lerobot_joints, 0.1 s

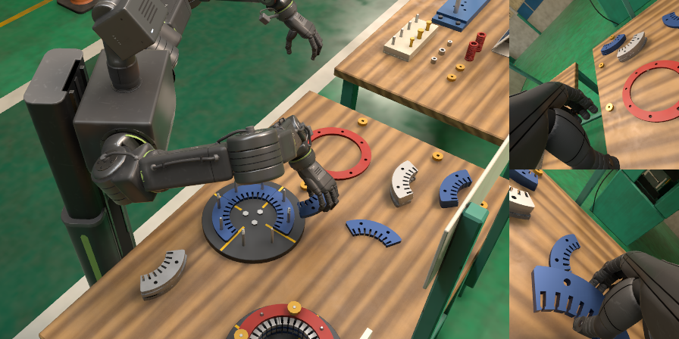R joints 117 14 -127 111 74 -76 131, 503 -72 107, 0 0 -100, 83 -56 0, 39, tips 13 13 104, 17 65 105, 3 65 105, -10 63 103, -23 60 92. L joints 138 88 -122 118 90 -68 14, 454 357 238, 0 0 -100, -95 30 0, 58, tips 12 -4 105, 18 -75 105, 3 -75 105, -11 -75 102, -23 -76 91. Torso joints 714. Base. Camera 388 -993 1172, -4 69 -72, 100 4 -1
{"right_j1.pos": 117.0, "right_j2.pos": 14.4, "right_j3.pos": -127.4, "right_j4.pos": 110.6, "right_j5.pos": 73.7, "right_j6.pos": -75.6, "right_j7.pos": 131.0, "right_grip.pos": 48, "right_thumb_x.pos": 12.6, "right_thumb_y.pos": 13.3, "right_thumb_z.pos": 104.5, "right_index_x.pos": 17.5, "right_index_y.pos": 64.9, "right_index_z.pos": 105.3, "right_middle_x.pos": 3.4, "right_middle_y.pos": 64.8, "right_middle_z.pos": 105.4, "right_ring_x.pos": -10.5, "right_ring_y.pos": 62.8, "right_ring_z.pos": 102.6, "right_little_x.pos": -23.2, "right_little_y.pos": 60.3, "right_little_z.pos": 91.8, "left_j1.pos": 138.4, "left_j2.pos": 88.4, "left_j3.pos": -121.6, "left_j4.pos": 118.1, "left_j5.pos": 90.4, "left_j6.pos": -67.8, "left_j7.pos": 13.8, "left_grip.pos": 72, "left_thumb_x.pos": 12.5, "left_thumb_y.pos": -3.8, "left_thumb_z.pos": 104.6, "left_index_x.pos": 18.0, "left_index_y.pos": -74.8, "left_index_z.pos": 105.4, "left_middle_x.pos": 3.1, "left_middle_y.pos": -74.9, "left_middle_z.pos": 104.8, "left_ring_x.pos": -10.7, "left_ring_y.pos": -75.0, "left_ring_z.pos": 101.6, "left_little_x.pos": -23.4, "left_little_y.pos": -76.1, "left_little_z.pos": 91.4, "t1.pos": 714.2, "forward.pos": 0.0, "left.pos": 0.0, "turn_left.pos": 0.0}

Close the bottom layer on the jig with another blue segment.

{"right_j1.pos": 117.2, "right_j2.pos": 14.5, "right_j3.pos": -127.3, "right_j4.pos": 110.7, "right_j5.pos": 73.8, "right_j6.pos": -75.7, "right_j7.pos": 130.9, "right_grip.pos": 30, "right_thumb_x.pos": 12.7, "right_thumb_y.pos": 41.1, "right_thumb_z.pos": 96.6, "right_index_x.pos": 16.8, "right_index_y.pos": 49.3, "right_index_z.pos": 102.0, "right_middle_x.pos": 3.2, "right_middle_y.pos": 56.3, "right_middle_z.pos": 103.3, "right_ring_x.pos": -10.0, "right_ring_y.pos": 58.2, "right_ring_z.pos": 101.8, "right_little_x.pos": -23.1, "right_little_y.pos": 60.1, "right_little_z.pos": 91.8, "left_j1.pos": 138.4, "left_j2.pos": 88.6, "left_j3.pos": -121.5, "left_j4.pos": 118.1, "left_j5.pos": 90.4, "left_j6.pos": -67.8, "left_j7.pos": 13.7, "left_grip.pos": 72, "left_thumb_x.pos": 12.5, "left_thumb_y.pos": -3.9, "left_thumb_z.pos": 104.6, "left_index_x.pos": 17.9, "left_index_y.pos": -75.4, "left_index_z.pos": 105.3, "left_middle_x.pos": 3.2, "left_middle_y.pos": -75.1, "left_middle_z.pos": 104.8, "left_ring_x.pos": -10.7, "left_ring_y.pos": -75.7, "left_ring_z.pos": 101.6, "left_little_x.pos": -23.5, "left_little_y.pos": -77.0, "left_little_z.pos": 91.0, "t1.pos": 714.4, "forward.pos": -4.2, "left.pos": 18.2, "turn_left.pos": -3.2}
